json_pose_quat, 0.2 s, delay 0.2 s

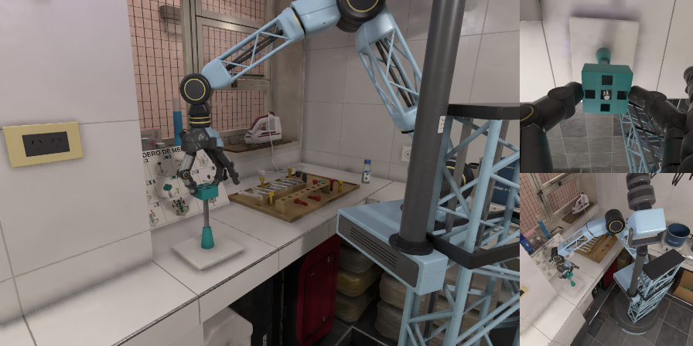R 358 582 224, 3 -3 -100, 40 -92 4, 52, tips 0 -39 176, 30 98 175, 0 36 178, -30 98 175. Base. Camera -502 727 503, 90 -34 -27, -35 -94 1
{"arm": {"position": [0.358, 0.582, 0.224], "rotation": [0.018, 0.979, 0.205, 0.010], "gripper": 0.052, "thumb": [0.000, -0.039, 0.176], "index": [0.030, 0.098, 0.175], "middle": [0.000, 0.036, 0.178], "ring": [-0.030, 0.098, 0.175]}, "base": [0.000, 0.000, 0.000]}

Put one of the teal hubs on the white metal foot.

{"arm": {"position": [0.357, 0.581, 0.174], "rotation": [0.017, 0.979, 0.205, 0.010], "gripper": 0.037, "thumb": [0.000, -0.018, 0.171], "index": [0.030, 0.098, 0.176], "middle": [0.000, 0.006, 0.169], "ring": [-0.030, 0.098, 0.176]}}
